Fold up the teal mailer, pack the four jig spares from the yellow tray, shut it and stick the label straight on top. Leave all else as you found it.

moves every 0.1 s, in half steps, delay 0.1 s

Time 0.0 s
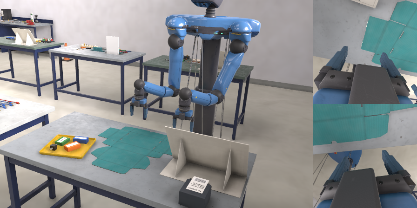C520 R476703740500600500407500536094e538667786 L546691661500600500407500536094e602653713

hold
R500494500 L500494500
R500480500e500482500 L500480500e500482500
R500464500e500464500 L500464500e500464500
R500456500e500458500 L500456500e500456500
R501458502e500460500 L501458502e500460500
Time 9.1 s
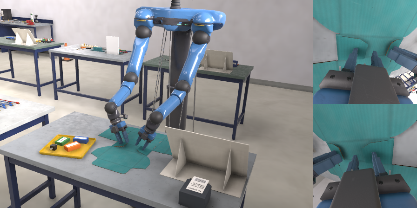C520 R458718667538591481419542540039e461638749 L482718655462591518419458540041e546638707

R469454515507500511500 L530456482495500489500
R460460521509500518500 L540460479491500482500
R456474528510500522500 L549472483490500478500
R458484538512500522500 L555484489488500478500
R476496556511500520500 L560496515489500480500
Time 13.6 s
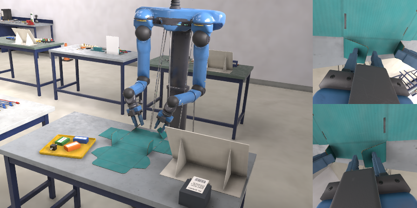C520 R478710721532593484416536541040e481656807 L512710704467593516416464541040e580656758

R450484515510500522500 L542484470490500478500
R447494495510498520500 L530494457490500480500
R442502476509500518500 L516502442491500482500
R433512464507500512500 L511512425494500485500
R421518461506500509500 L516518411495500491500
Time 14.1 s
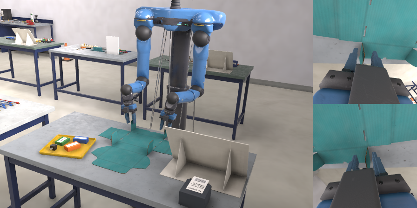C520 R463708720515599492411517543040e480656801 L520708692485599507411483543040e577656754

R407524477504500507500 L536524410497500495500
R396528497 L560528414497500497500
R392528506501500504500 L572528419497500497500
R392528508 L572528421
R406528506501500504500 L562530430499500496500
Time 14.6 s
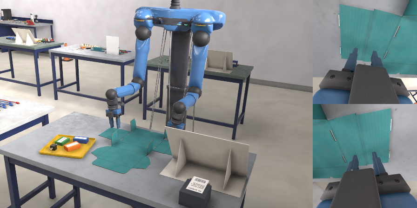C520 R435715716511599495411512544040e472655788 L534715667489599505411488543040e571655740

R425530506 L547530442
R459530503 L525530469498500499500
R488526501 L508528492
R501514502 L502514501
hold
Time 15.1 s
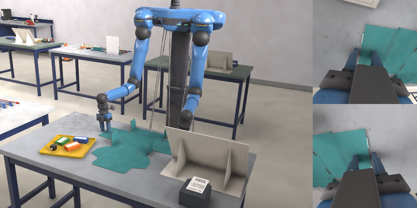C520 R422723716510599496411511544039e465653782 L543723657491599505411489543040e570653731

L501504502
hold
R502504499500500500500 L499504502
R508502498 L495504505
R514502496 L490502509
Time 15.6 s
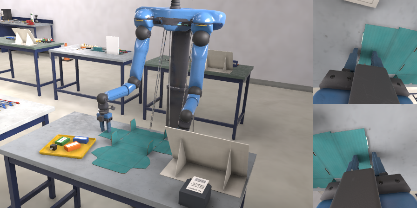C520 R422723716509600495411510544040e465653782 L543723657491600504411490544041e570653731

R515500496 L486502510
R515498496 L488498509
R510490497499500496500 L489490507503500503500
R508478498496500493500 L491478505504500507500
R511468495493500489500 L489468505506500513500
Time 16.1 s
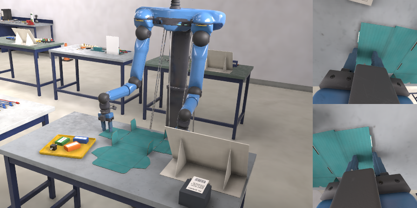C520 R425721716510599495411511544042e466653782 L541721659490599505411489544042e570654732

R515464494492500484500 L486464510509500518500
R522458488487500474500 L479458514513500526500
R529454484485500467500 L471454516517500533500
R535456482478498456507 L465458518522502544500
R537464482473500447500 L461464519527502553500
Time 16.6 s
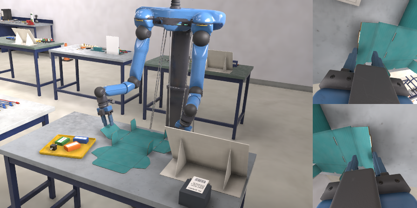C520 R428709714529594485415533542042e464653783 L537709660470594514415467541043e571653731

R537474482472500443500 L461472519529500556500
R537480482472500441500 L463480518529500556500
R535490482472500443500 L465490518529500556500
R531498485477500452490 L469498516525500547491
R520512490494504493500 L480512510500496508500
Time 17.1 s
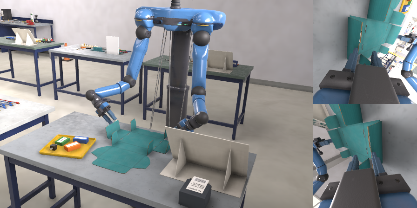C520 R436701710570562465444578527038e456651781 L529701664429562535444421527039e574651723

R505520495510508539474 L492518502473490470474
R495516503516510560500 L506516500462490452500
R489514511517510564500 L516514498459490449500
R483514513515510562500 L521514492460492451500
R478514510512508555500 L520516490463492456500
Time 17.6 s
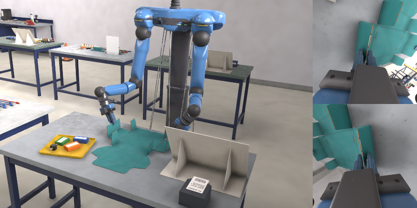C520 R436706711537588469420547538014e467654787 L530706664453587510421453539015e573654735

R485512504509504533500 L512512491476496473500
R494508500503500512486 L505508495491498490486
hold
hold
hold
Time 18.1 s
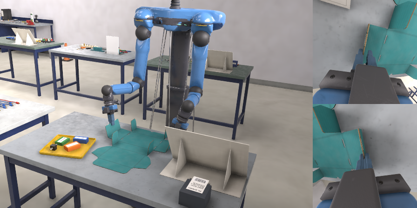C520 R433708712517595473414528542002e472655791 L532709663468595496413473542007e573655742

hold
R502500499500500500500
hold
hold
R511468495493500489500 L487468506505500511500
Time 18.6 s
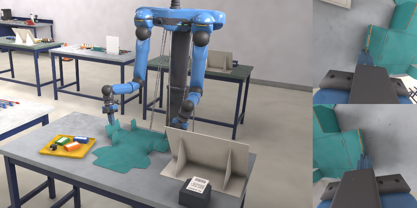C520 R433708712517595473414527542002e472655791 L533708663469595496413473542002e573655742

R522438490489500482500 L476436512510500520500
R539436481493500488500 L460436521507500512500
R553448473499500498500 L447448527501500502500
R562462469504500507500 L438462531496500493500
R565474466506500513500 L435476534494500487500
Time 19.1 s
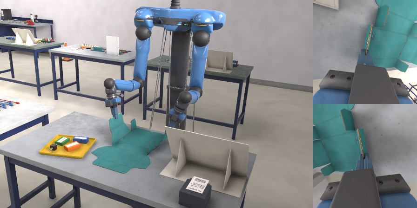C520 R441694708519594471414530542004e472655790 L524694667466594497414470542003e572655741

R569490465508500516500 L433490535492500484500
R569502465509500518500 L433500535491500482500
R565514466508500516500 L438512531491502482500
R549520475507500512500 L452516523494502485500
R505514497501500498500 L495510503502500499500
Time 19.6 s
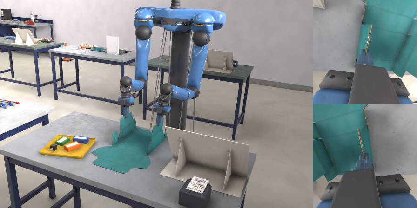C520 R459690699501598479411510544002e475655786 L507690675483598488411490544002e567655741

R461506519493500483500 L537502482510500516500
R443508528489500474500 L555506473515500525500
R441516528486500473500 L555512473515500527500
R445524527486500471500 L551520474515500527500
R449528526486500473500 L549524475515500527500
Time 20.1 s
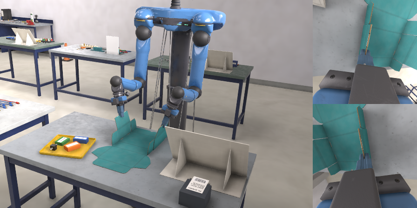C520 R448690704521593470415532541002e474655789 L518691670464593498415468542002e571655742

R454532523488500472500 L545528476515500527500
R461532519489500474524 L540528479513500526524
R478524510494500485500 L524522488508500514500
R494514502
hold
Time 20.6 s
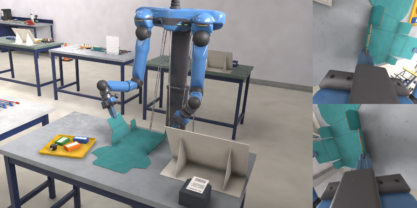C520 R438695710539583461424553537002e469655790 L528695665445583507424447538002e574655739

L498504501500500500500
hold
R499494502500500500514 L502494499500500500514
R488466507503500505500 L513466494498500494500
R483440515504500514504 L521440494493500488504
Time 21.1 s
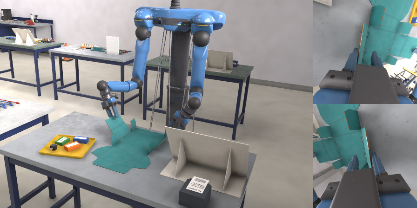C520 R438694710539584462423552538040e470655790 L528694665446584507424448538040e574655740

R512458524498504525500 L512458522480496487500
R548492533491508536500 L497492559465492486500
R571510541486508541500 L491512583457490487500
R580516545482510542500 L489516592456490489500
R575516542482510540500 L490514586458492490500
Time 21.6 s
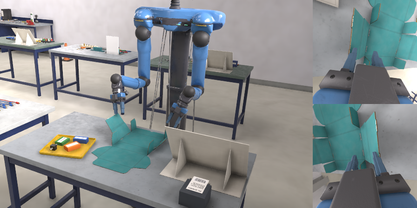C520 R447689717510589455413530540043e483656805 L528689677458589479415470544044e578656759

R566516536485508537500 L489514575462492489500
R557518528486506533500 L487520561466494490500
R549524522487506528500 L489526551469496494500
R543530520486504526500 L491530546470496496500
R536538517485502523500 L492538541473496499500
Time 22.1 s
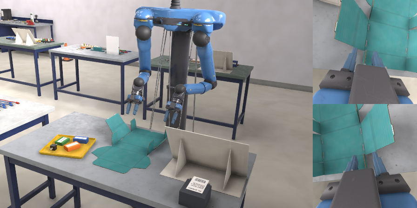C520 R464694727478579443410506544043e484648838 L526694696468579448411494544044e604648778

R528552513486502518500 L494552533478498502500
R519558507490500511500 L497558519486500502500
R507556504 L498556507
R501540502 L500540500
R500518500 L500518500500500500500
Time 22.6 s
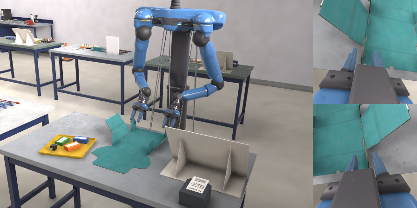C520 R469708729469571437410500544043e469645842 L524708702469571437410500544044e615646768

R500504500500500500500
hold
hold
hold
hold
R498498499
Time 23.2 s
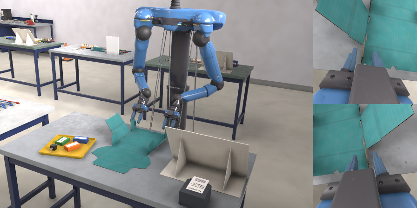C520 R469709729469571437410500544043e469646841 L524709702469571436410500544044e614646768

hold
hold
R502500501500500500460 L502498499500500500460
R502500501500500500460 L502498501500500500460
R502500501502500499460 L502500501502500499460
